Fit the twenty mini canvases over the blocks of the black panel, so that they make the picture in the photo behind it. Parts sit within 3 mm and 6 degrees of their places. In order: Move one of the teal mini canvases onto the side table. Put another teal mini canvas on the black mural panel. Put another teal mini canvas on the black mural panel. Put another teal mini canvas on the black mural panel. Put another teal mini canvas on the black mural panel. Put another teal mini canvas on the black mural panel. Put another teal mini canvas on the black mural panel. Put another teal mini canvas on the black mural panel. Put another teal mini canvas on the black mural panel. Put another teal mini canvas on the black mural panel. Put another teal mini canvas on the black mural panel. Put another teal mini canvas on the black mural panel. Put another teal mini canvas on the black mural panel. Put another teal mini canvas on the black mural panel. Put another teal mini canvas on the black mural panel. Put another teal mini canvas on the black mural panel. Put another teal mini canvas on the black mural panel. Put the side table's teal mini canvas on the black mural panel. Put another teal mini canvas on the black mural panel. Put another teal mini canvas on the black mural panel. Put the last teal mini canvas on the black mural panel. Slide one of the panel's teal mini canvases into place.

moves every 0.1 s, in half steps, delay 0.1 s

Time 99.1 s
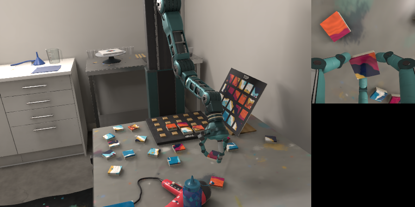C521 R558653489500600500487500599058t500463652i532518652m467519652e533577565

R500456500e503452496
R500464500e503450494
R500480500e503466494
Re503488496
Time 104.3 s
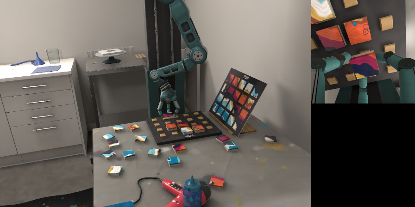C521 R513653598500600500415500552058t500463652i532518652m467519652e556567594

Ri494495498m506493498
R498502500i494495498m506493498
R498514500500502500500i494495498m506493498
R498530500500506500500i494495498m506493498
R498538500i494495498m506493498
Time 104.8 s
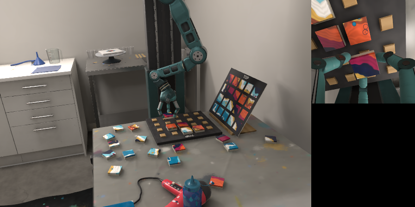C521 R513654598501600500415501553058t500463652i532518652m467519652e555567594

R498536500i494495498m506493498
R500530500i494495498m506493498
R500524500i494495498m506493498
R502518500i494495498m506493498
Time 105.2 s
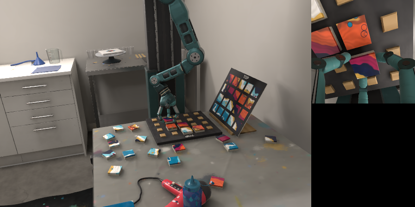C521 R512662598501600500416500555058t500463652i532518652m467519652e551569595

R500512500i494495498m506493498
R500506500i494495498m506493498
Ri494495498m506493498
Ri494495499m506493498
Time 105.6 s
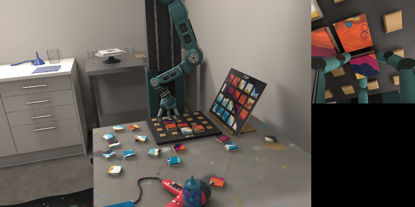C521 R513664598501600500416501555058t500463652i532518652m467519652e550569595

Ri494495499m506493498
Rt500505499i496496499m505495499
Rt500502500i498499500m502498500
R500498500t500499500i500500499m499500500
Rt500499500i501501500m499501500
R500498500t500498500i502501500m498501500
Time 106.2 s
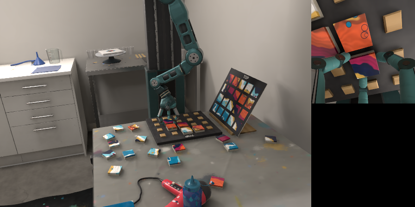C521 R512664598500600500416500555060t500461652i533519652m466520653e550569595

R500498500t500498500i502501500m498501500
R500496500t500496500i503502500m497502500
R500490500i504502500
R500480500
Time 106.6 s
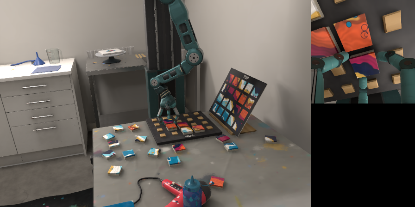C521 R512664598501600500416501555067t500458652i535520652m464521652e550569595

R498466498t500499500
R497456495t500499500
R486460487
R470472474500498500500
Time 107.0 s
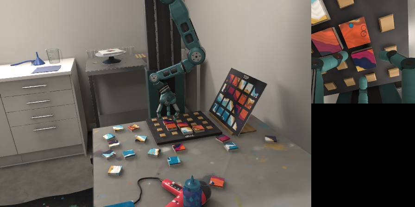C521 R512656597501600500416500555070t500456652i537522652m463522652e553568595

R450488452500494500500
R431498434500494500500
R420504418498494500500
R413506411498494502500
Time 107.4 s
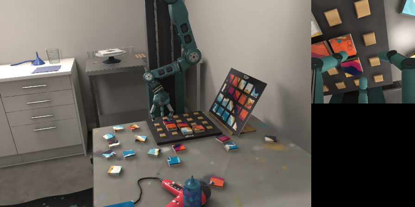C521 R501654587500600501415500552070t500456652i537522652m463522652e548571607

R409508408498492502500
R409508410498492500500
R414506413498494500500
R423504423500494500500
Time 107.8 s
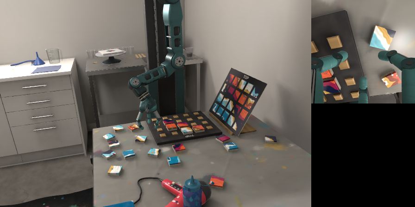C521 R482656568500600500412500547070t500456652i537522652m463522652e525575605

R443502445
R467502470498496502500
R488500488
hold
